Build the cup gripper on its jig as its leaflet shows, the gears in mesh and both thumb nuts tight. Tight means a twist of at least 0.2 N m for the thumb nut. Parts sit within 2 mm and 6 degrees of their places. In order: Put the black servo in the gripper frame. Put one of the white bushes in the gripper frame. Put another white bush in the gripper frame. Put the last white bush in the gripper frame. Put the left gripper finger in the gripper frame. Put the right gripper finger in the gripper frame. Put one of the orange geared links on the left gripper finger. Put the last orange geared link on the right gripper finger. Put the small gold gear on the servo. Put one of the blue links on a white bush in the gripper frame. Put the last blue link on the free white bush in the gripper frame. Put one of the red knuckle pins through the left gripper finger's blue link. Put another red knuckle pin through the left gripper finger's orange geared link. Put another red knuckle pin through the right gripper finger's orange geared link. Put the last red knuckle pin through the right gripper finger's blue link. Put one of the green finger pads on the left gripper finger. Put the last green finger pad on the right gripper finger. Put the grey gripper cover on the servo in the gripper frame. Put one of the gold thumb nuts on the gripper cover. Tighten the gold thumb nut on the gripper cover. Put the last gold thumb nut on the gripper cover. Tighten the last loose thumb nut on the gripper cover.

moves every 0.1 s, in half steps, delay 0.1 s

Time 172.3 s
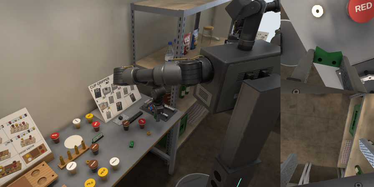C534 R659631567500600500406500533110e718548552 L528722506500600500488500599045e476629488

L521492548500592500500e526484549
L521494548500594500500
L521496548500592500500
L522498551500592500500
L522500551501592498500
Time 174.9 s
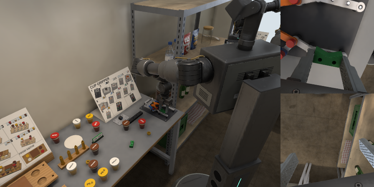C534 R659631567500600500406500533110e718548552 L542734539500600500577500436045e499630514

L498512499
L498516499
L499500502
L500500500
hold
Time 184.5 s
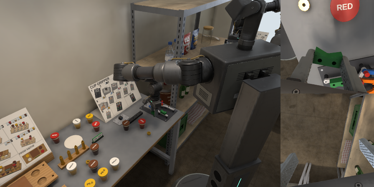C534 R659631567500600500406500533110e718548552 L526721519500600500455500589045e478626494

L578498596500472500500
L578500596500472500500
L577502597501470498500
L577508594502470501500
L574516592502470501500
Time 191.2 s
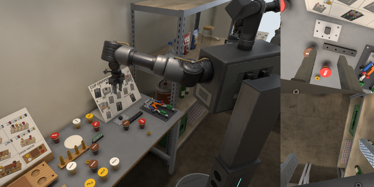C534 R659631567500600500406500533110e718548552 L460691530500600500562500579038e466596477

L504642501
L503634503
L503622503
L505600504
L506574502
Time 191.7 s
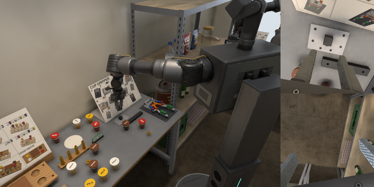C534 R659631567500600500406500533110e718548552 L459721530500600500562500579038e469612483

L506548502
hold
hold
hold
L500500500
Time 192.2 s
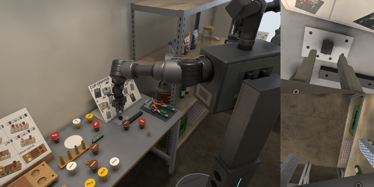C534 R659631567500600500406500533110e718548552 L460731530500600500561500579038e472620486

L500504500
L500518500
L503534500
L504548498
L503552500
L501546498
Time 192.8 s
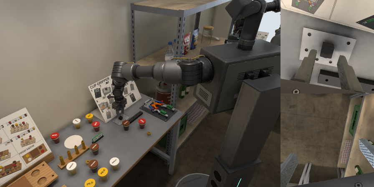C534 R659631567500600500406500533110e718548552 L461738530500600500561500579038e475626488

L500532500
L500518500500500500500
L500510500
hold
L500502500
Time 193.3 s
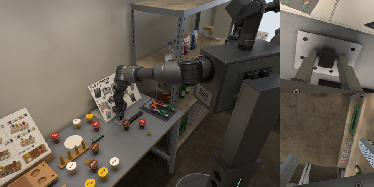C534 R659631567500600500406500533110e718548552 L460744530500600500561500579038e477630489

L500502500
L500502500500500500475
hold
hold
hold
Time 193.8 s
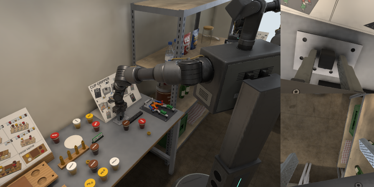C534 R659631567500600500406500533110e718548552 L460745530500600500561500579038e477631489

hold
hold
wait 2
L500476500
L500450500
L500420500
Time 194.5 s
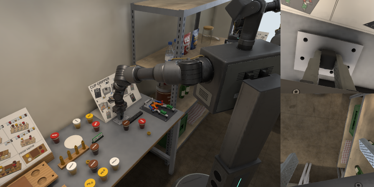C534 R659631567500600500406500533110e718548552 L460742530500600500561500579023e476630489

L504402501e468426479
L526406515e480430493
L552422535e497446513
L577450552498502499500e515470534
L589470562e527484551
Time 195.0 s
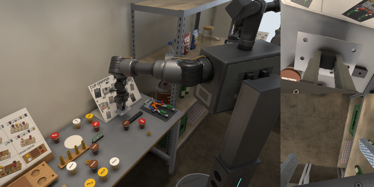C534 R659631566500600500406500533110e718548552 L467722534500600501561500579023e471614486

L595488565
L595494565
L593498564500502500500
L595498565
L596500566
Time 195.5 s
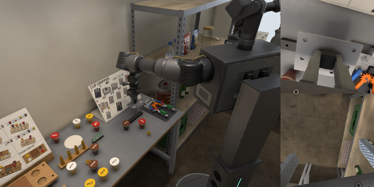C534 R659631567500600500406500533110e718548552 L489720550500600500563500578023e479614500

L596500566
L595506565500502500500
L595510562
L586522557
L571530549
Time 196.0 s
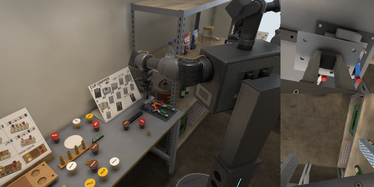C534 R659631567500600500406500533110e718548552 L512721566500600500563500577023e496618515

L544540531
L521536516
L506526502
hold
hold
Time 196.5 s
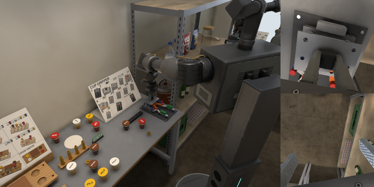C534 R659631567500600500406500533110e718548552 L520729572500600500563500577023e508625522

hold
hold
L500498500500502500500
L500500497
L501502496
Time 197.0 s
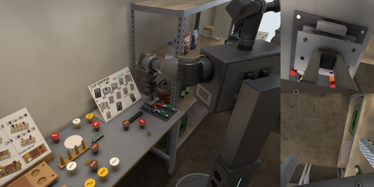C534 R660631567500600500406500533110e718548552 L520729571500600500564500577023e508625522

L501506496
L501508498
L500510500
L502510501
L500510500
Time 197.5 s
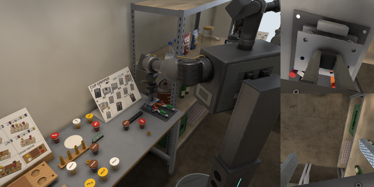C534 R659631567500600500406500533110e718548552 L520732571500600500564500577023e509627522

L500510500
L500512500
L500512500
L500512500
L500508500
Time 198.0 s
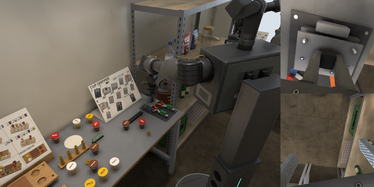C534 R659631567500600500406500533110e718548552 L520734571500600500564500577023e510628522

hold
hold
hold
L500502500500500500514
L500502500500500500506
hold
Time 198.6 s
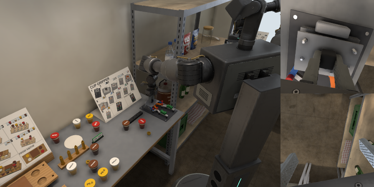C534 R660631566500600500406500533110e718548552 L520735571500600501564500577029e510629522

hold
L500496500500500500511
L500474497500498500500
L498450490500494500500e469458496
L494438458500484500500e436448479
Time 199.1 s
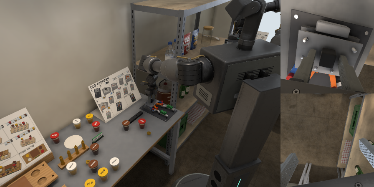C534 R660631567500600500406500533110e718548552 L520732571500600500563500577040e510628522

L492446421500474500500
L489460392498466499500
L487476379498464499500
L486490373498462499500
L489498376500462500500
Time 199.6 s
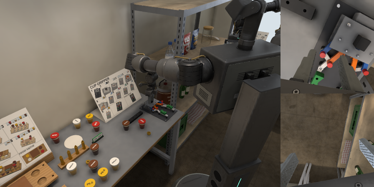C534 R659631566500600500406500533110e718548552 L518722547500600501540499592040e486620506

L489502376498464499500e439502425
L489502376498464499500e444500424
L488500375498464499500e448504420
L488502375498464499500
L488506375498464499500
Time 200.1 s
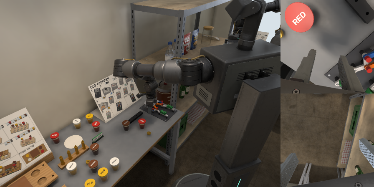C534 R660631567500600500406500533110e718548552 L516722520500600501514499599040e475620491

L489510376500464500500
L491520386499466502500
L491530404500470500500
L495540437498478499500
L497542468498488499500e500522476
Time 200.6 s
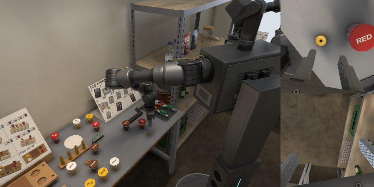C534 R659631566500600500406500533110e718548552 L513727493500600501485499599040e466625470

L499528492e503510500
L498512499500498500500
hold
hold
hold
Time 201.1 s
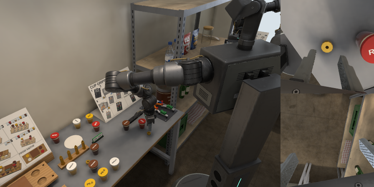C534 R660631567500600500406500533110e718548552 L513731491500600500481500598040e466627467

L502518501
L502538501
L502552501
L502552501
L502544501
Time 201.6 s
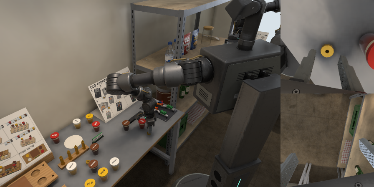C534 R659631567500600500406500533110e718548552 L513739491500600500482500598040e467631467

L501532498
L500518500
L500510500
L500506500
L500504500
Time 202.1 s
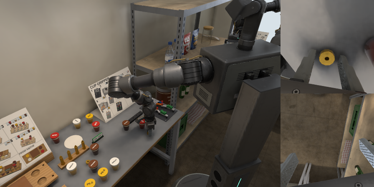C534 R659631567500600500406500533110e718548552 L513745491500600500481500598040e469636468

hold
hold
L500500500500500500475
hold
hold
hold
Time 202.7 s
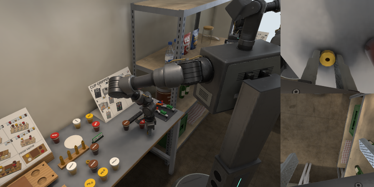C534 R659631567500600500406500533110e718548552 L513745491500600500482500598026e469636468

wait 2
L501476498
L500448500500498500500
L500412506500490500500e482446503
L500396516500478500500
L498404554499454502500
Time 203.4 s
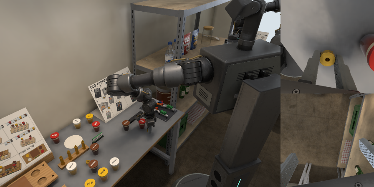C534 R659631567500600500406500533110e718548552 L513736491500600501479499598026e467631467

L495428594497432500500
L494458625497420500500
L493478635500416500500e531484583
L495492636500418500500e539494585
L495494639502416501500e545498585
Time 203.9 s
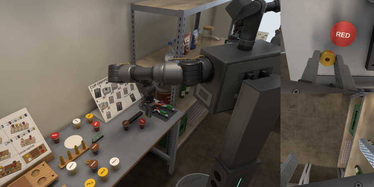C534 R659631567500600500406500533110e718548552 L512721513500600500432500574026e470622481

L495498636502418501500e551506582
L495500639502418501500
L495504636500418500500
L494510634500420500500
L495522615502428501500
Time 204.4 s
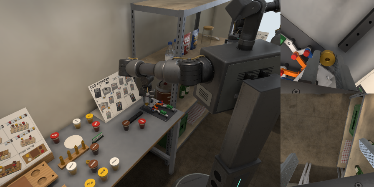C534 R659631567500600500406500533110e718548552 L510721550500600499400500505026e486624505

L496532595503438503500
L497540561503454503500
L498540530502472501500
L496528507
hold
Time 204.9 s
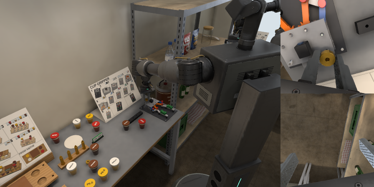C534 R660631567500600500406500533110e718548552 L510729567500600500406500465026e500631514

hold
L500500500500500500500
hold
hold
hold
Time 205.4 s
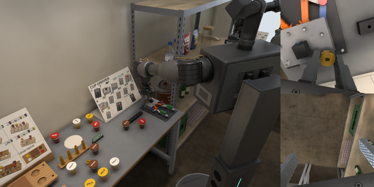C534 R659631567500600500406500533110e718548552 L509730567500600500406500465026e500632514

hold
L500498500
L502502501
L502506501
L502510501
L500510500
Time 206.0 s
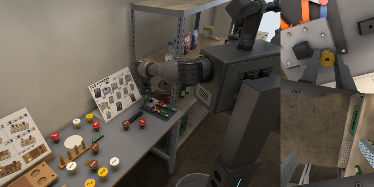C534 R659631567500600500406500533110e718548552 L510730567500600500406500465026e500632515

L500512500
L498514499
L500500500
hold
hold
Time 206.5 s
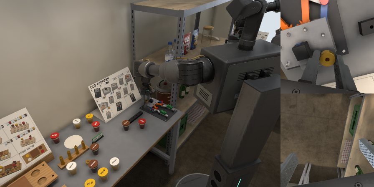C534 R660631566500600500406500533110e718548552 L510731567500600500406500465026e501633515

L498500499
hold
hold
L498494499
L500490500
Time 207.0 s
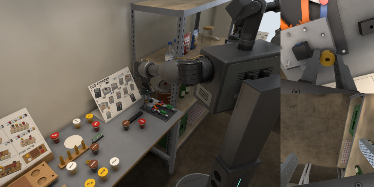C534 R660631566500600500406500533110e718548552 L510731567500600500406500465026e501632515

L500490500
hold
L500496500
hold
hold
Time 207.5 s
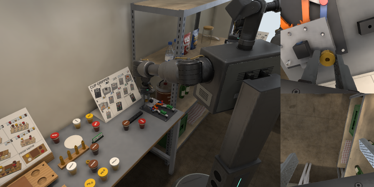C534 R659631567500600500406500533110e718548552 L509729567500600500406500465026e500632514

L500502500
L498502499
L498504499
L498508499
L500510500
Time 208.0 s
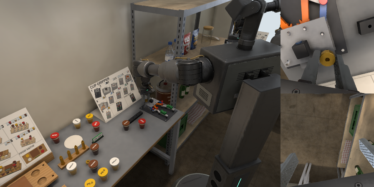C534 R659631567500600500406500533110e718548552 L509730567500600500406500465026e500632514

L500512500
L500510500
L500512500
L500508500
hold
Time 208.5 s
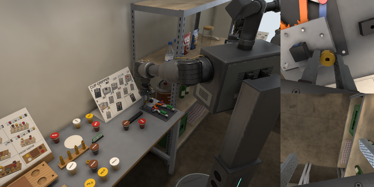C534 R659631567500600500406500533110e718548552 L509733567500600500406500465026e501633515

hold
hold
L500502500500546500500
L500502500502594501500
L500502500502622501500
L500502500500624500500e502472513
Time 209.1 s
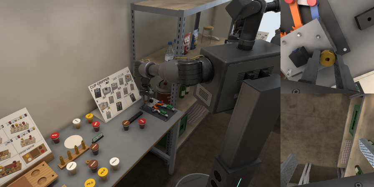C534 R660631566500600500406500533110e718548552 L509733567500600500400500503026e501631515

L498502499500624500500
L497502500500626500500
L497502500500624500500
L497502500499626502500
L496502502500626503500
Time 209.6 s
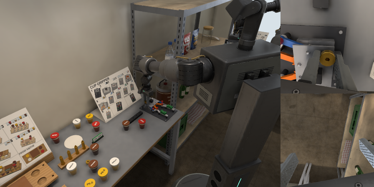C534 R660631566500600500406500533110e718548552 L510733567501600500444500583026e502626518

L496502502502626501500e503488505
L496502502502624501500e500498503
L495502503502624501500e498504499
L495502503502626501500e500502500
L496502505502626501500e500502500
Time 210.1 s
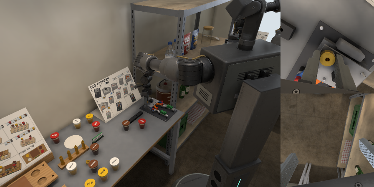C534 R660631566500600500406500533110e718548552 L510733566500600500545500590026e503623519

L496502505502626501500e500502500
L496502505502624501500e500500500
L498502506501624498500e502500501
L498502506501624498500e502500501
L498502506503626500500e499504502
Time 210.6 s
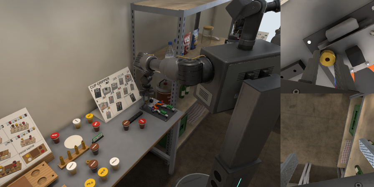C534 R660631566500600500406500533110e718548552 L509733566500600500600500495026e503623520

L498502506503620500500e497504497
L500502506503598500500
L500502506500572500514e501506496
L500502506500540500508
hold
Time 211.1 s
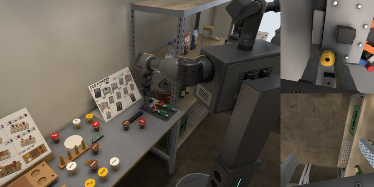C534 R659631566500600500406500533110e718548552 L509733566500600500567500426026e503623520

hold
hold
hold
hold
hold
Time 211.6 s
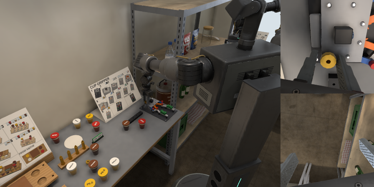C534 R660631567500600500406500533110e718548552 L509733567500600500561500421034e503624520

hold
L500500500500452500500
L500500500500406500500
L501500498500378500500
L501500498500374500500
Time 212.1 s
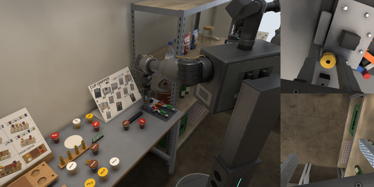C534 R660631567500600500406500533110e718548552 L509733567500600500587500451034e503626518

L498500499500376500500
L500500500500374500500
L500500500500376500500
L502500501500376500500
L500500500500376500500
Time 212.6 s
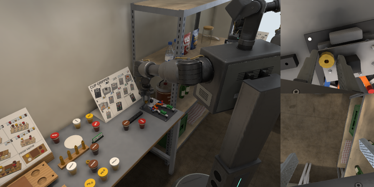C534 R659631567500600500406500533110e718548552 L509733567500600500586500552034e501633515

L501500498500374500500
L498500499500374500500
L498500499500374500500
L500500500498376499500
L502500501500376500500
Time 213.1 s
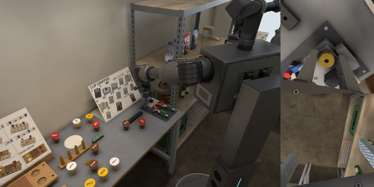C534 R659631567500600500406500533110e718548552 L509733567500600501487499599034e502640512

L501500498500374500500
L500500500500374500500
L498500499498374499500
L500500500498376499500
L502500501500376500500
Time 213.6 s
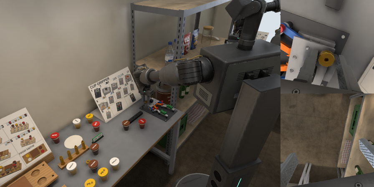C534 R659631567500600500406500533110e718548552 L509733567500600500407500537034e504645510

L502500501500378500500
L501500498500400500500e503508497
L500500500500428500480
L500500500500460500500
hold
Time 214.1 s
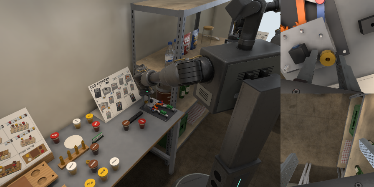C534 R659631567500600500406500533110e718548552 L509733567500600500407500464033e505647509

hold
hold
hold
L500500500500508500500
L500500500500548500500
L500500500500592500500
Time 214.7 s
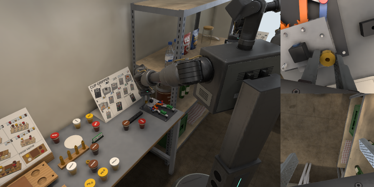C534 R659631567500600500406500533110e718548552 L509733567500600500406500467026e505647509

L500500500500618500500
L500500500500624500500
L500500500500626500500
L498500499500628500500
L497500500500626500500
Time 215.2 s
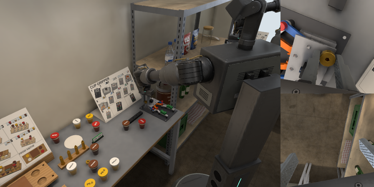C534 R660631566500600500406500533110e718548552 L510733567500600500427500569026e503643511

L497500500502626501500
L496500502502626501500
L496500502502626501500
L496500502502624501500
L495500503502626501500
